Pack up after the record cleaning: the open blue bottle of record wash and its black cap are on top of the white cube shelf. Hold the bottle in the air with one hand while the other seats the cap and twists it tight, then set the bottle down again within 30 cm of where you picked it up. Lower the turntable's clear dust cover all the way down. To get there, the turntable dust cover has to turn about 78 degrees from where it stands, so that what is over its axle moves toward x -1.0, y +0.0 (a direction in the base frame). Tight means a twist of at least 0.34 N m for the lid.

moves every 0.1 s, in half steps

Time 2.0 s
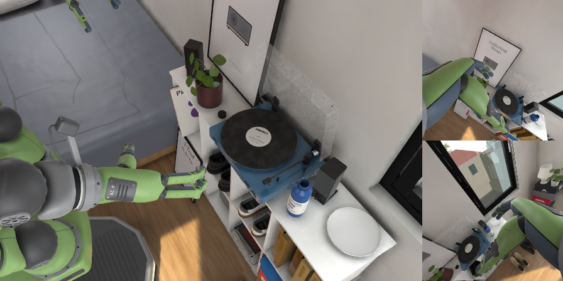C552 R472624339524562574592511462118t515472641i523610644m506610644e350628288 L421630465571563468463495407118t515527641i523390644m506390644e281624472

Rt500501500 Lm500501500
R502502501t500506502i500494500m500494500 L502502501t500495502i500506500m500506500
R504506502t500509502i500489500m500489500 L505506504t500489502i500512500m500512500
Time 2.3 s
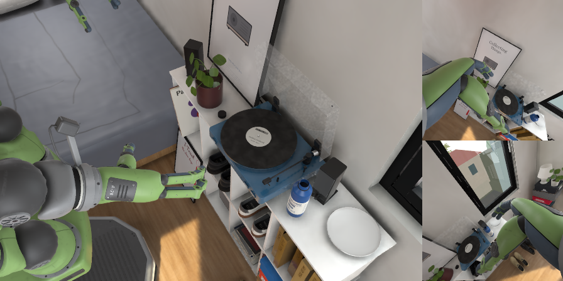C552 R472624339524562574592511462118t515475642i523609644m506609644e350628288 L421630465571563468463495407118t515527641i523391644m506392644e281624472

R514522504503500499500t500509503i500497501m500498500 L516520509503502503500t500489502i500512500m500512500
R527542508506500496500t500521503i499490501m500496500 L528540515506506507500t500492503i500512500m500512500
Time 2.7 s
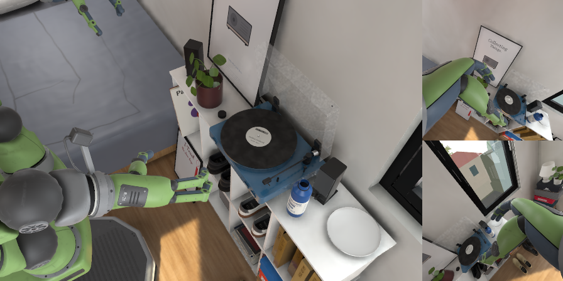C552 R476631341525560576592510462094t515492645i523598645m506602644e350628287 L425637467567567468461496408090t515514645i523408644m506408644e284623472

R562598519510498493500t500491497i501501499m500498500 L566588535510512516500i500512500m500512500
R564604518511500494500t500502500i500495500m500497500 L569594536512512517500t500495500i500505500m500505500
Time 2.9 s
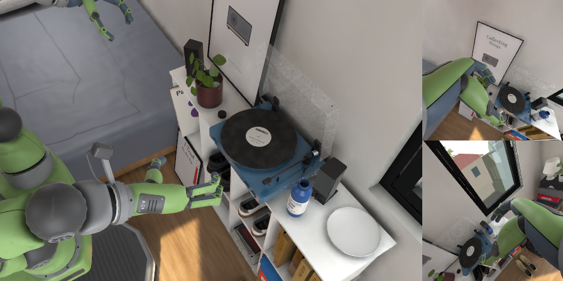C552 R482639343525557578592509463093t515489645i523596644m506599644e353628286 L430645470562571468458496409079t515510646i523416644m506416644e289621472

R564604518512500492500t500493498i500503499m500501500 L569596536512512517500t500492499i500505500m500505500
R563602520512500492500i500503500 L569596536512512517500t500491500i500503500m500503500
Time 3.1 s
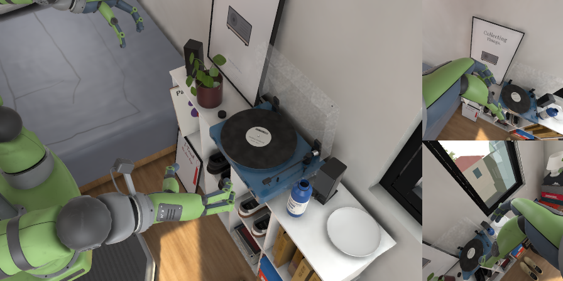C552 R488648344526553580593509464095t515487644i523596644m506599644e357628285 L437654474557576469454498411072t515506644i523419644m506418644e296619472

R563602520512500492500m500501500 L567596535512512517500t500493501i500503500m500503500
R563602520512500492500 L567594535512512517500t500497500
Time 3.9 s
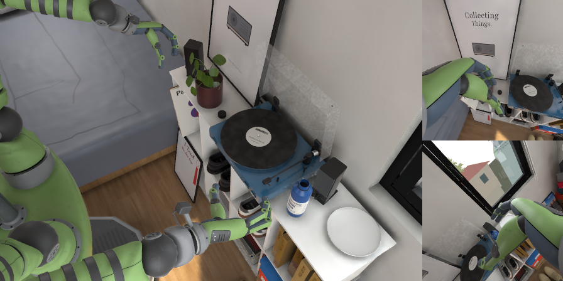C552 R509681351529539587594507466102t515483643i523600644m506600644e385637271 L458686485538589473443499418059t515497646i523424643m506423643e328617472

R550582516507500494500 L553576529509510513500
R552584517510500493500 L556578528509510513500i500498500
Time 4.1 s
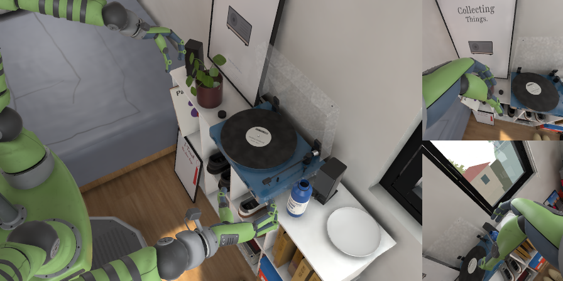C552 R514688353529537588594506466102t515483643i523600644m506600644e393642267 L463693488533591475440499420059t515496646i523422644m506422644e336618473

R555592519511500494500 L561584530511510514500t500501500
R559596520511500494500 L564590534511510514500
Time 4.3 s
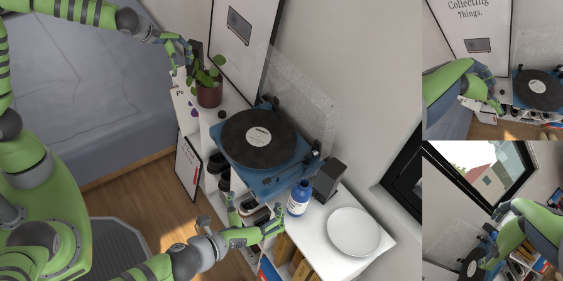C552 R519696354530533590594505467102t515483643i523600644m506600644e402650263 L468700491528593477438499422060t515497646i523422644m506421644e345620474

R562602519511500494500 L566594535510512516500
R561602521510500493500 L566596535510512516500
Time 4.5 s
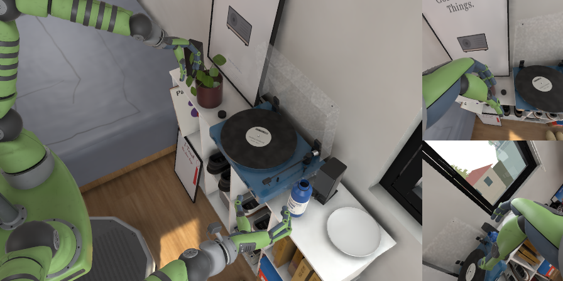C552 R525705356530529591594505467102t515483643i523600644m506600644e412661259 L474709494522595479435498424060t515497646i523422643m506421644e354624475

R561602521510500492500 L566596535512512517500
R562602524510500492500 L566598533513512515500
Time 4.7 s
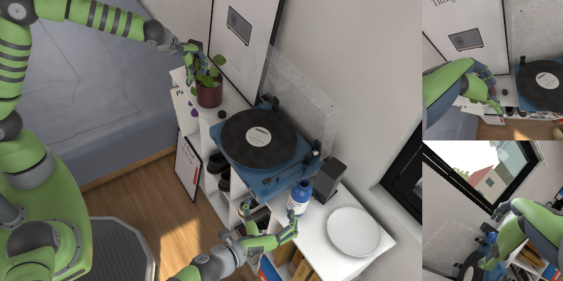C552 R531714358531525592595504467102t515483643i523600644m506600644e420674256 L480718497516597481432497426060t515497646i523422643m506421644e364629476

R563604525512500492500 L568602534513512515500
R565602530511500494500 L566610533513512515500
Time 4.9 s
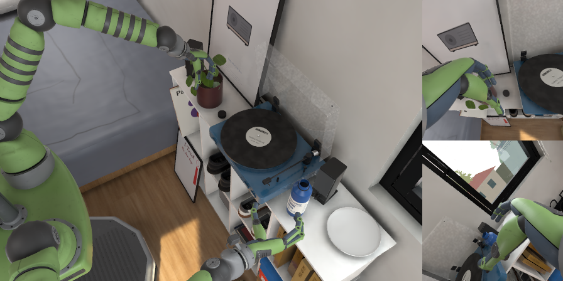C552 R537724360531521593595502468102t515483643i523600644m506600644e428688255 L486728500510598485430496429060t515497646i523422643m506421644e373636478

R567604535511500494500 L566620535512512517500
R568602540511500494500e561664535 L566628535510512516500
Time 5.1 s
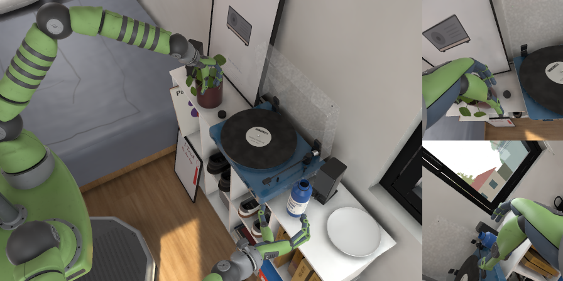C552 R543733363531517594595502468102t515483643i523600644m506599644e434703257 L492738504504599488427495432060t515497646i523422643m506421644e383644479

R562596542510500493500e553660547 L560628532511510514500
R556584541510500493500e539642549 L554618527510510511500
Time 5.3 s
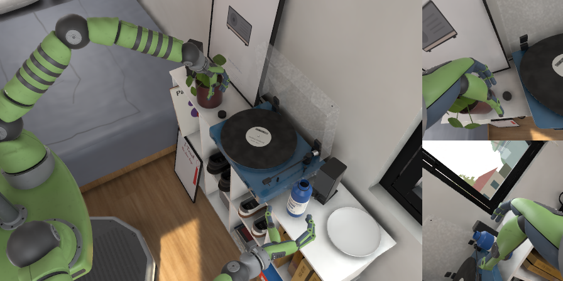C552 R550742367531513594595501469102t515483643i523600644m506600644e439718260 L498751507499600491425493434060t515497646i523422643m506421644e392655480

R541560534507500494500 L538592518507508508500
R528538526 L523566513505504504500
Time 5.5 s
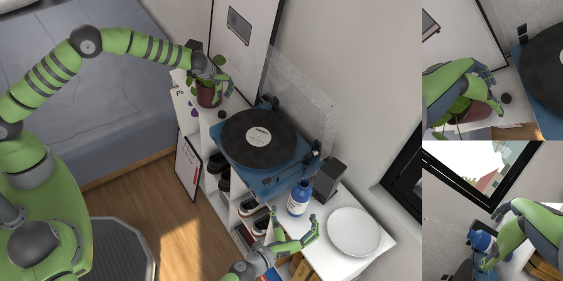C552 R554749371531510595595501469102t515483643i523600644m506600644e442729265 L502760509495600494424492436060t515497646i523422643m506421644e398664480

R513514515 L507536508
R503504508 L501516503
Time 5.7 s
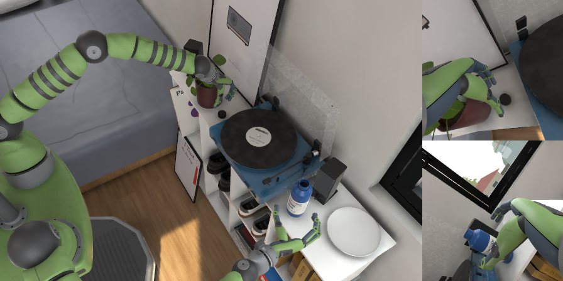C552 R556751373531509595595500469102t515483643i523600644m506600644e443733267 L503765510494600495423492436060t515497646i523422643m506421644e400667480

hold
R499498502 L498500499
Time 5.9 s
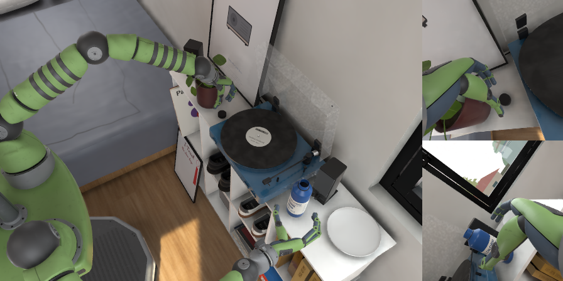C552 R556751373531509595595500469102t515483643i523600644m506600644e443733267 L503766510494600495423492436060t515497646i523422643m506421644e400668480

hold
R497496501
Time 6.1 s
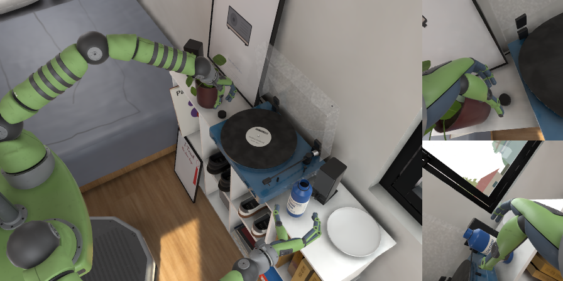C552 R556751373531509595595500469102t515483643i523600644m506600644e443733267 L503766510494600495423493436060t515497646i523422643m506421644e400668480

L497498501
hold
hold
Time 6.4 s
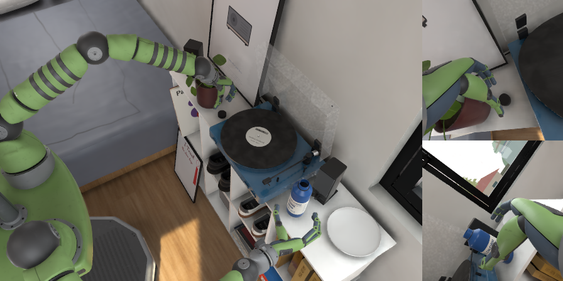C552 R556751373531510595595500469102t515483643i523600644m506600644e443733267 L503766510494600495423493436060t515497646i523422643m506421644e400668480

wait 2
R497494501 L496496500
R495494502
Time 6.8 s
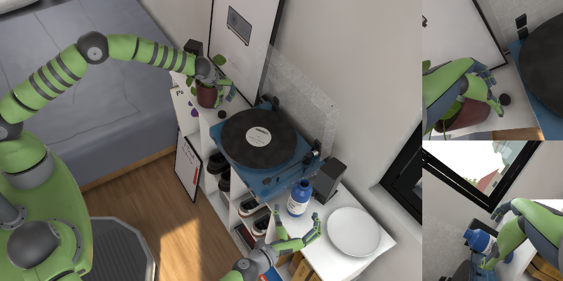C552 R556751373531510595595500469102t515483643i523600644m506600644e443733267 L503766510494600495423493436060t515497646i523422643m506421644e400668480

R495494502 L495496502
hold
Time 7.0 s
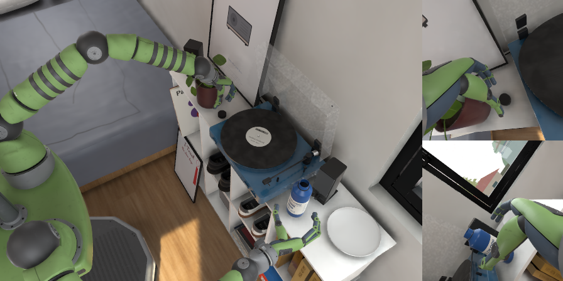C552 R556751373531510595595500469102t515483643i523600644m506600644e443732267 L503765510494600495423493436060t515497646i523422643m506421644e400667480

hold
hold
R498500508 L498506499t500499500i500502501m500503500
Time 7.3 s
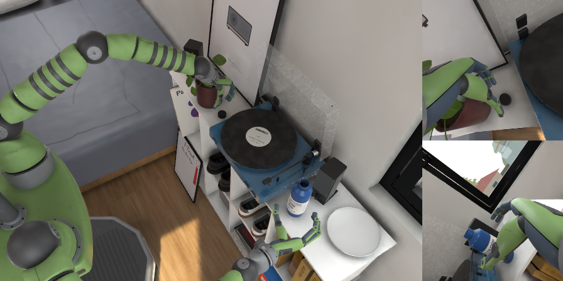C552 R556751373531510595595500469102t515483643i523600644m506600644e443732267 L503765510494600495423493436060t515497646i523422643m506421644e400667480

R503506517 L496516498t500496500i500504500m500506499
R508516535e523510526 L496538498i500505500
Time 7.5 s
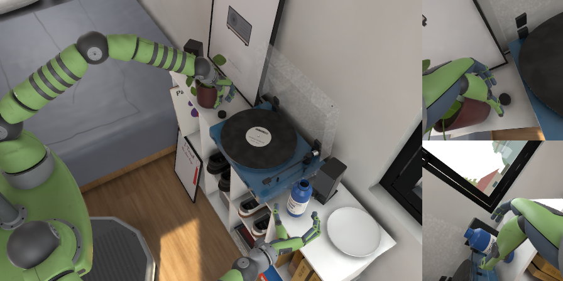C552 R556751374531509595595500469102t515483643i523600644m506600644e444733268 L503767510494600495423493436057t515496646i523424644m506424644e400668480

R512522550e537502539 L495552497t500496500
R516520565e548486549 L495560497t500497501i500502500
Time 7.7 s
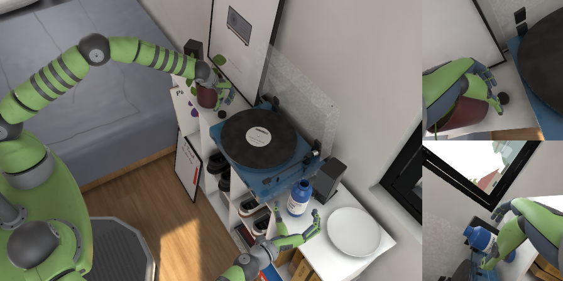C552 R558754378531509595595500469102t515483643i523600644m506600644e447733271 L503771510494600495423493436051t515493646i523427644m506427643e401670480

R518514570t500503501i500497500m500497500e553472553 L496556498t500492501i500505499m500503499
R520508571t500504503i500495500m500495500e558460560 L496546498t500499500i500499500m500500501
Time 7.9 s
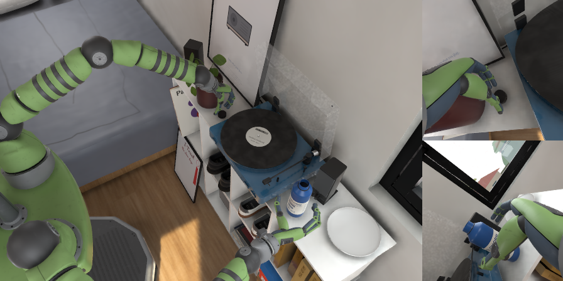C552 R559755384531509595595500469101t515483643i523599644m506599644e451731275 L503777509494600495423492436047t515490647i523429643m506428643e403672480

R519504568t500505500i500495500m500495500e552468559 L496540500i500499501m500499501
R515500553t500502501i500497500e539480549 L497526501i500498501
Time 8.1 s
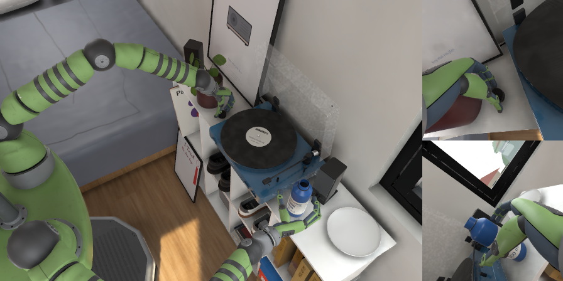C552 R561756391531509595595500469094t515486645i523595644m506595644e456728280 L503780509494600495423492436047t515490646i523428644m506428644e404674479

R510500535t500502498e524492533 L497514501
R504500520t500503502i500498500m500499500e513498519 L497504501
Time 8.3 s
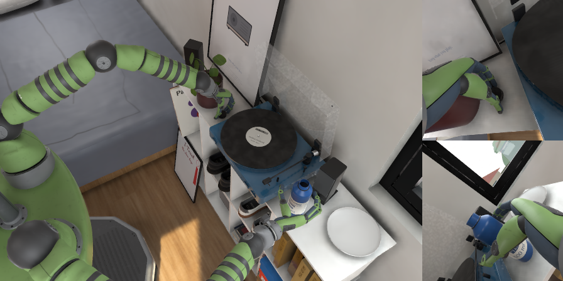C552 R563756394531509595595500469092t515487644i523594644m506594644e458727284 L503782509494600495423492436048t515491646i523428644m506427644e404676479

R500498509t500499501i500499500e507500510
Rt500501499e501500503 Li500499500
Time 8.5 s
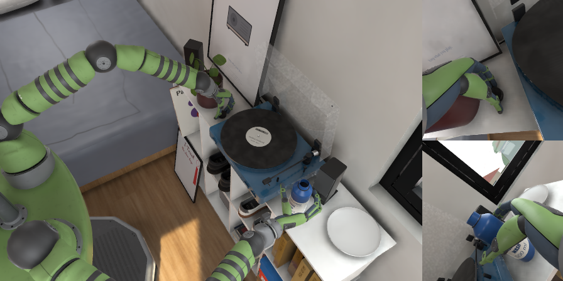C552 R563757395531509595595500469091t515487646i523593644m506594644e459727285 L503782509494600495423493436048t515491646i523428644m506427644e404676479

Rt500506502i500495500m500497500 Lt500497500i500503500m500503500
Rt500500499i500498500m500498500 Lt500495501i500505500m500505500
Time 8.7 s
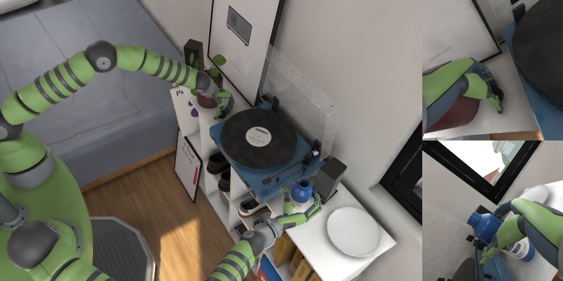C552 R563756395531510595595500469089t515489645i523592644m506593644e459727285 L503783509494600495423493436047t515490646i523428644m506428644e404676479

Rt500503498i500495500m500495500 Li500505500m500505500
Ri500495500m500495500 Lt500495500i500505500m500505500
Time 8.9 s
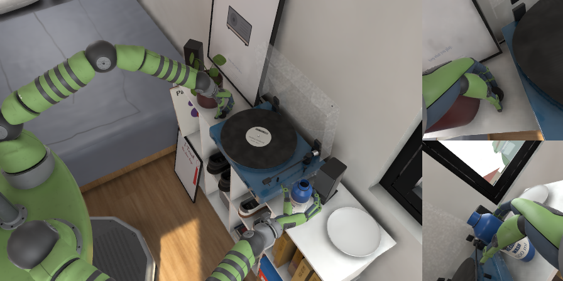C552 R563757395531510595595500469087t515488645i523590644m506591644e459727285 L503783509494600495423493436040t515487647i523432644m506432644e404676479

Rm500495500 Lt500502500i500502500m500505500
Rt500503500i500495500m500495500 Li500500499m500506500
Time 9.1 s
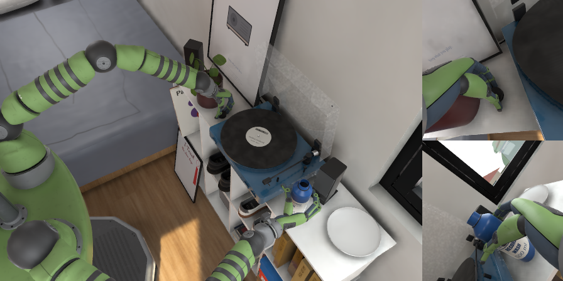C552 R563757395531510595595500469081t515491643i523586644m506587644e459727285 L503783509494600495423493436039t515487646i523433644m506434644e404676479

Rt500503501i500495500m500495500 Lt500493501i499505499m500502499
Rt500504501i500499500m500495500 Lt501475501i498513496m500504498
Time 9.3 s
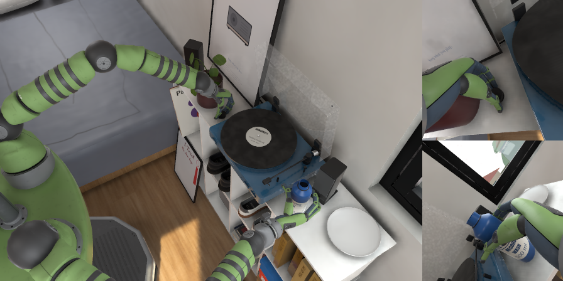C552 R563757395531510595595500469077t515493644i523583644m506585644e459727285 L503783509494600495423493436038t515488647i523434643m506436644e404676479

Ri500501500m500501500 Lt502465499i498518494m500506496
Rt500507502i499493499m500497499 Lt502469499m500508496
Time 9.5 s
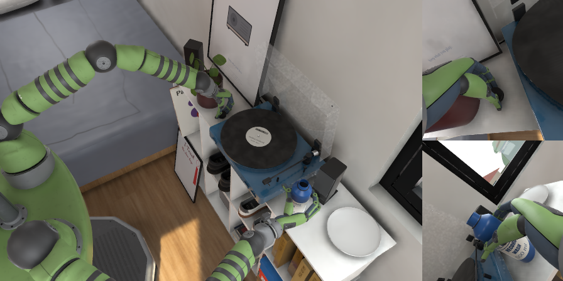C552 R563756395531510595595500469075t515494644i523584644m506584644e459727285 L503782509494600495423493436034t514483647i523434644m506435644e404676479

Rt500520504i499482497m500491498 Lt503467499i498521493m500511496
Rt500535505i498475495m500485497 Lt504464498i497523491m500513495
